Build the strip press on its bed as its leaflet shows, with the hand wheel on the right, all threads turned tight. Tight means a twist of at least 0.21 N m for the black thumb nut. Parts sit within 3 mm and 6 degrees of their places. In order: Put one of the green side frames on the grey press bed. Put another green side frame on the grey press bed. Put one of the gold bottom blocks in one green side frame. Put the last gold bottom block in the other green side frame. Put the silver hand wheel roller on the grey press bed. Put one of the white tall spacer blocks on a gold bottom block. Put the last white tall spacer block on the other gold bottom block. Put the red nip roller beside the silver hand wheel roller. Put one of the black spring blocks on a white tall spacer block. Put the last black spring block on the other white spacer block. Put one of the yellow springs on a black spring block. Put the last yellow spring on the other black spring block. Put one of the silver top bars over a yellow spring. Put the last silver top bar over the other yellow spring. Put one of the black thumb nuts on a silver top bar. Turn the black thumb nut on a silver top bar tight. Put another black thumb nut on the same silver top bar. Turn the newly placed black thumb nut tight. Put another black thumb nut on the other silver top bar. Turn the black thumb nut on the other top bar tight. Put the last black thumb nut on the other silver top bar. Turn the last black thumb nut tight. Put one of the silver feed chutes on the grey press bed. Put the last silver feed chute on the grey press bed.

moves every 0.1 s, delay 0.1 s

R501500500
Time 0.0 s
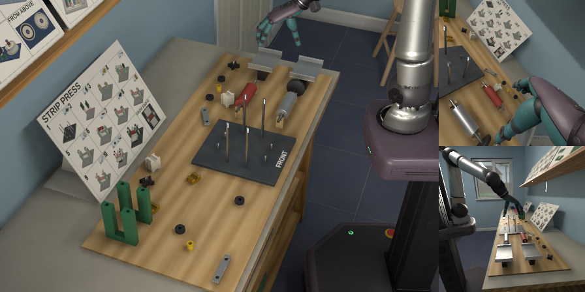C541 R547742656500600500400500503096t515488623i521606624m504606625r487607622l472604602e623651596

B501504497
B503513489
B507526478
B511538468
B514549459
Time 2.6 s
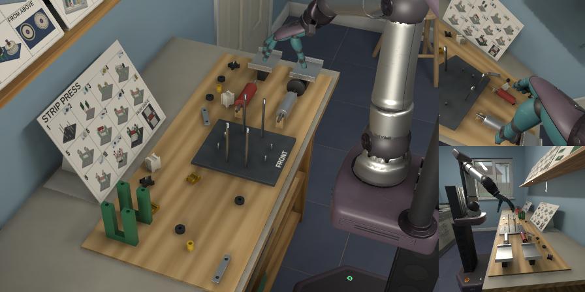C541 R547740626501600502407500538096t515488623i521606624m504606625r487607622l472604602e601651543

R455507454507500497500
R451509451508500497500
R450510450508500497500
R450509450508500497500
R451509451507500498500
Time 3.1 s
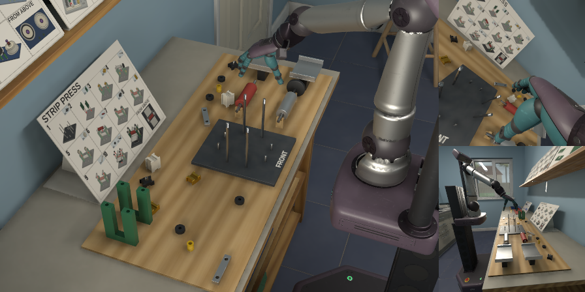C541 R528743608506599512408501538096t515488623i521606624m504606625r487607622l472604602e603650536

R452509452507500498500
R452509453507500498500
R452509453507500498500
R451509453508500498500
R451509452508500498500
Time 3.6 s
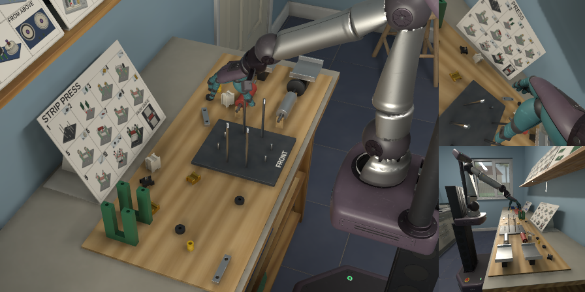C541 R507747588510597522407501538096t515488623i521606624m504606625r487607622l472604602e600650539

R450510451508500498500
R450509451508500498500
R450510451508500498500
R451510451508500497500
R451510451508500497500
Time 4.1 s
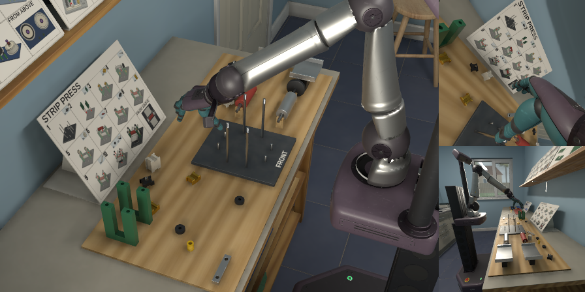C541 R485752567514593534407500538096t515488623i521606624m504606625r487607622l472604602e582653545

R451510451508500497500e442524495
R451510451507500498500
R451510451507500498500
R451510452508500498500
R452510452508500497500
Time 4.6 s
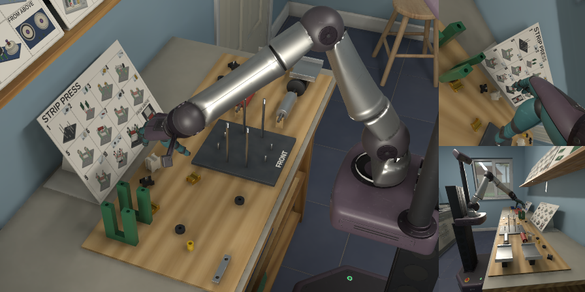C541 R461756544519587545408500538096t515488623i521606624m504606625r487607622l472604602e552667540

R453511453508500497500
R456512456507500498500
R468516467505499499500
R482519481503499499500e477530485
R493516493
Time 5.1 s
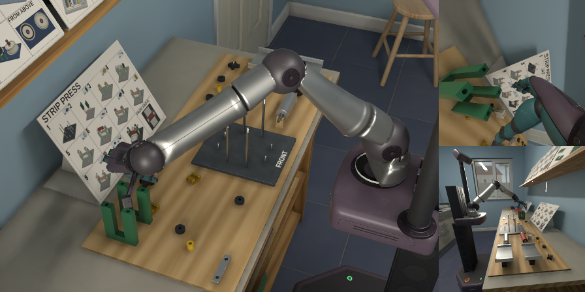C541 R445762528522582552407500538096t515488623i521606624m504606625r487607622l472604602e536682528

hold
hold
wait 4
R502499501
R503498502
hold
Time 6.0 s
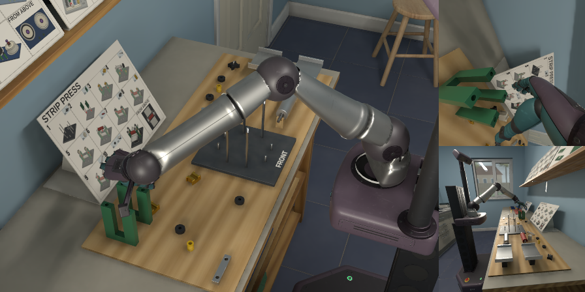C541 R444765527522582553407500538096t515488623i521606624m504606625r487607622l472604602e533687527

hold
hold
R502506500
R502512500
R502519500
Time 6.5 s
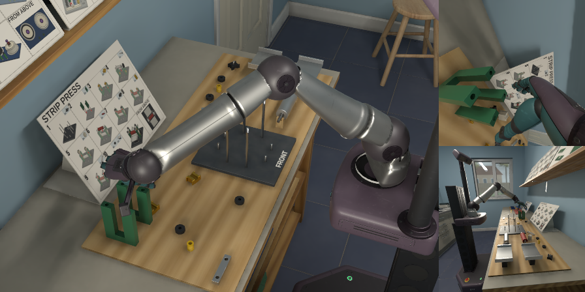C541 R444765527522582553407500538096t515488623i521606624m504606625r487607622l472604602e533686527

R501520501
R501520501
R501517501
hold
hold
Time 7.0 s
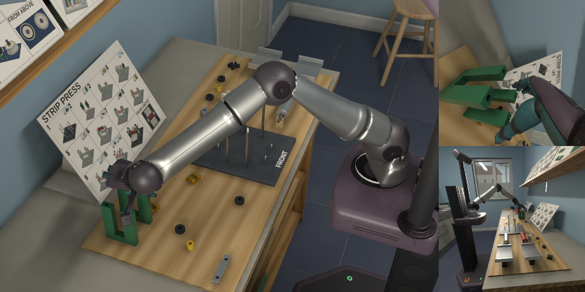C541 R444774527522582553407500538096t515488623i521606624m504606625r487607622l472604602e531689526

hold
Rt500505501i500495501m500494500r500494500l500496502
R501500501t500512501i500488501m500488500r500488500l500491505
Rt500508501i500493501m500488500r500489500
Rt500506500i500496500m500495500r500495500
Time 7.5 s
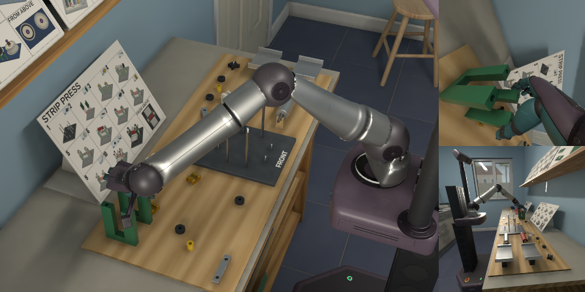C541 R444775527522582553407500538087t515496624i521597625m504598625r488598622l472598605e531690526

Rt500506501i500497501m500499500r500496500l501496502
R502499500t500520502i500490501m500496500
Rt501531500i500484501m500492500
Rt501530500
Ri499484501m500491500r500499500
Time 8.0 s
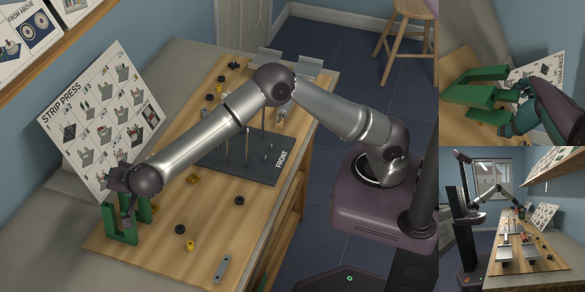C541 R444775527522582553407500538083t515499625i521596625m504597625r488591622l473592608e531690526

Rt501526500
Rt501525500i499485501r500499500
Rt501524500
R501497501t501523500i500486501m500492500
R501489501
R503479502t501522500
R512467508i499487501
R523461516t500520500
R537461526t499519501m500493500e532459520
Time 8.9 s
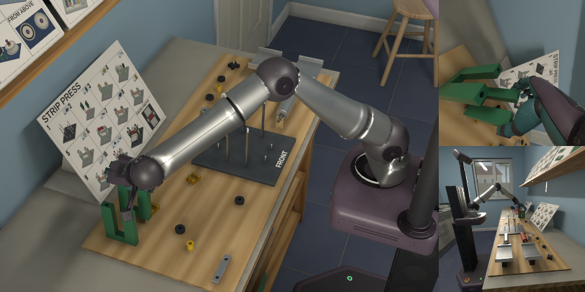C541 R446768529522582553407500537083t516499625i521597625m504597625r488591622l473592608e533687527

R546464532501500500500t498518501i500487502e539457523
R551467536i500488501
R553468537t498518501
R553469538501501499500t498520501
R554469538i500488501
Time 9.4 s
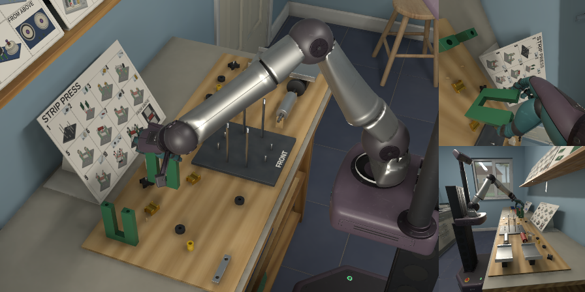C541 R468752544521581554407500537083t515499625i521596625m504597625r488591622l473592608e555665537

R553469538
R553468537
R553468537501500500500t500521500i499487501
R553469537m500492500
R553469538501500499500
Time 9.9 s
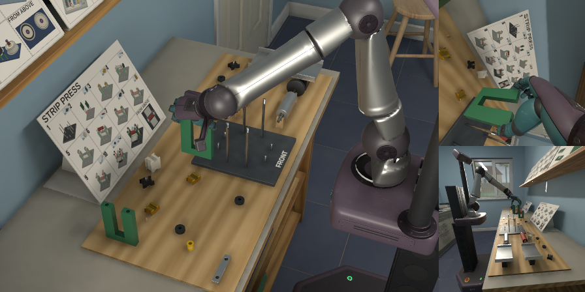C541 R488741559522581555407499537083t515499625i521597625m504597625r488591622l473592608e576655540

R553469538501501499500
R551471537t499519501m500493500
R548475533t499518501i499488501
R535490524t499517501
R521504514i499489501m500494500
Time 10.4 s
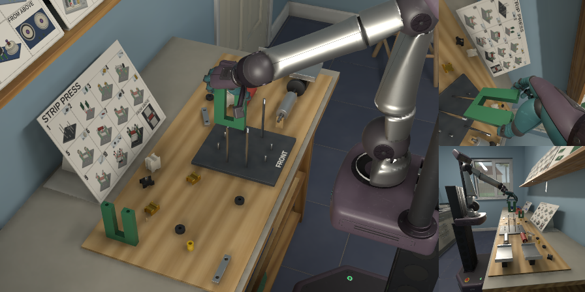C541 R510729574522580555408500538083t515499624i521596625m504597625r488591622l473592608e604650535

R509509506
R503506502
hold
hold
hold
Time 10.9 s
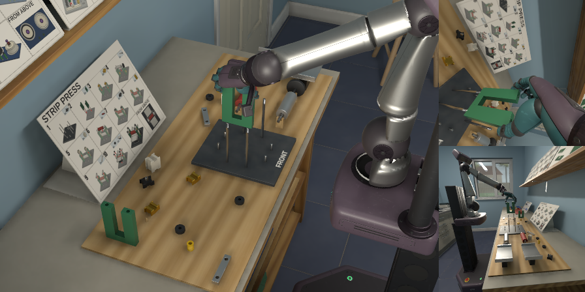C541 R513732577523580555408500538083t515499624i521596625m504597625r488591622l473592608e608650534

hold
hold
R500501501501499499500
R500503501502499499500
R500503501502499499500
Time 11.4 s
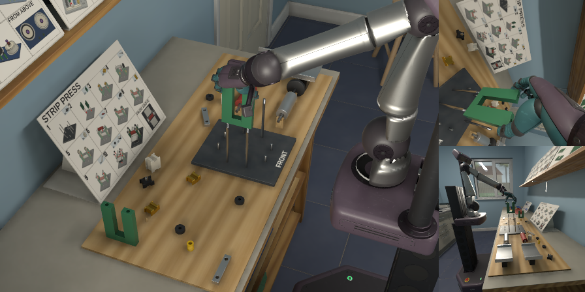C541 R513732577523580556407500538083t515499624i521596625m504597625r488591622l473592608e608650534

hold
hold
hold
R501501500
R501504500500501500500
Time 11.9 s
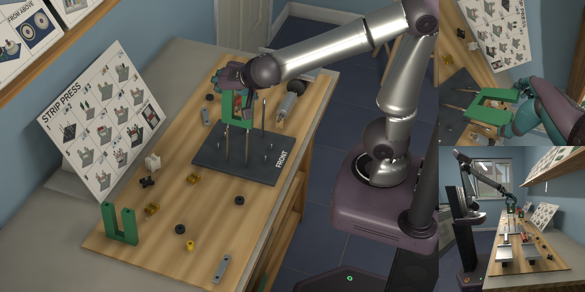C541 R513733577523579557407500537083t515499624i521596625m504597625r488591622l473592608e607650534

R501506500
R501506501
hold
hold
hold
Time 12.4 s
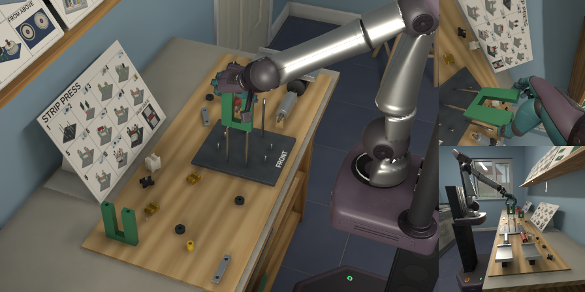C541 R513735577524579557408500538083t515499624i521596625m504597625r488591622l473592608e605650535

hold
R502506500
R502512500
R501518499
R501518500
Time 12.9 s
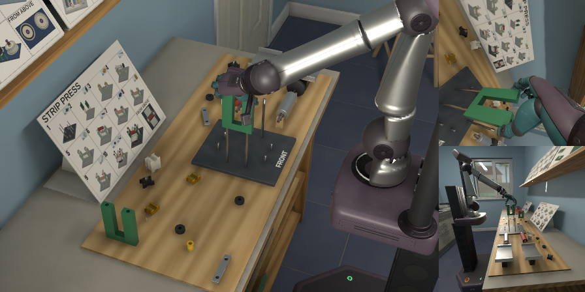C541 R513739577524579557408500538083t515499624i521596625m504597625r488591622l473592608e603650536

R501519500
R502519500
R501519500
R501519500500499500500
R501519500
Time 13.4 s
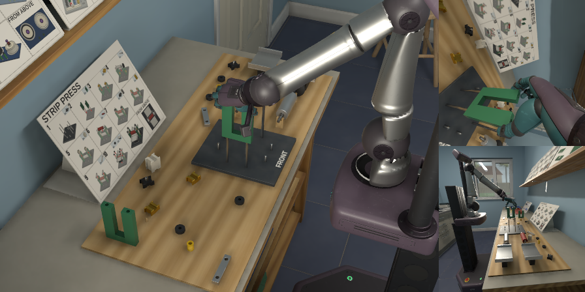C541 R513748577524578557407500538083t515499624i521596625m504597625r488591622l473592608e597651537

R501519500
R502519500
R501519500
R501518500
R501519500
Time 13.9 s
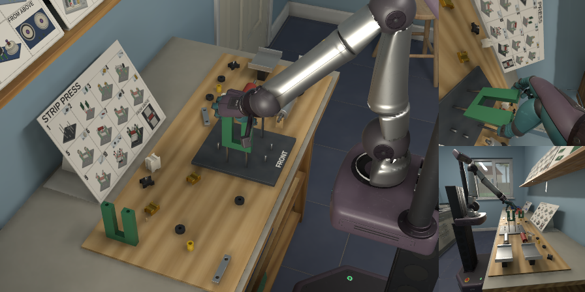C541 R513755577523578557407501537083t515499624i521596625m504597625r488591622l473592608e592651539

R501519500
R501519500
R501519500
R501519500
R502518499
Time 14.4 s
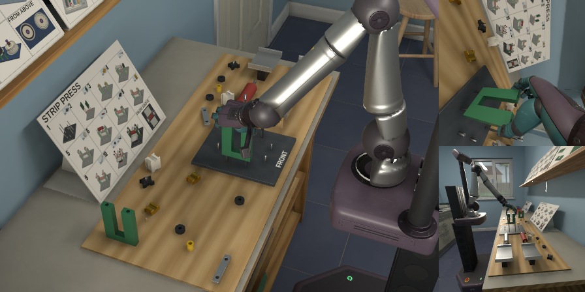C541 R513765577524578557407501537083t515499624i521596625m504597625r488591622l473592608e583653541

R502516499
R502514499
R501511500
Rt500517501i500488502
hold
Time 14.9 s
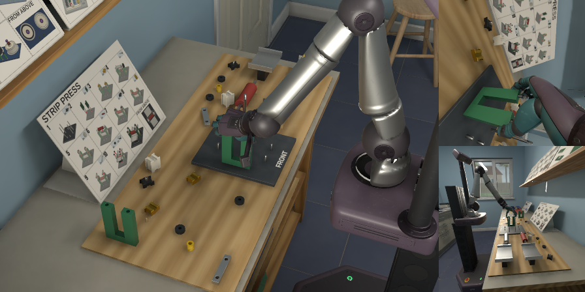C541 R513771577524578557407501537083t515499624i521597625m504597625r488591622l473592608e577655543

hold
Rt500519501i500487501m500493500
Rt500521501i500486501m500492500
hold
hold
R501500499
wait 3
Rt501511501i500493501m500496500
R501500500t501500500i501500500m501500500l500501500
Rt500498500i500502500m500502500r500502500l500502499
Rt500496500i500504500m500504500r500505500l500504498
Rt500492499i500508499m500509500r500512500l500510495
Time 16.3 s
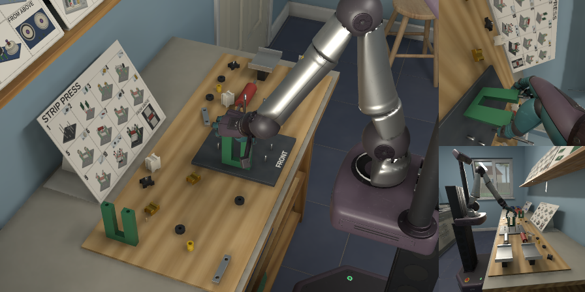C541 R513772577523579557407500537086t514497624i521598625m504598625r488592622l473592608e576655543

Rt501491498r500510500l499510495
Rt501494499r500507500
Rm500501500r500505500l500502499
hold
Rt500501500
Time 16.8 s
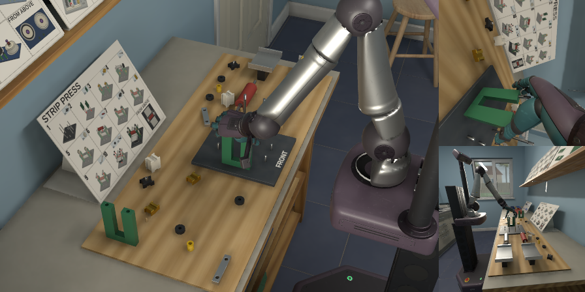C541 R513772577523578557407501537096t515487623i521606624m504607625r487605622l472603603e576655543

Rl500501500
hold
Rl500501499
hold
hold
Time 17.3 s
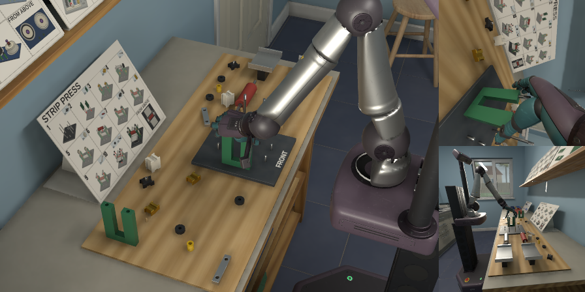C541 R513772577523578557407501537096t515488623i521606624m504607625r487607622l473602603e576655543

hold
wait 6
R502488500
R502476500
R501461500
R500454499
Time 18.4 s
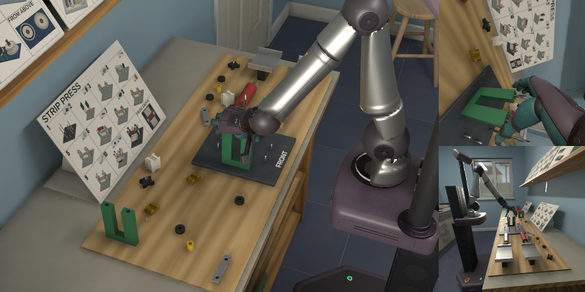C541 R513765576523578557407500537096t515488623i521606624m504607625r487607622l473601604e583653541

R493455493
R484462485
R470478473499500500500
R458492463
R451502456499500500500e451511506
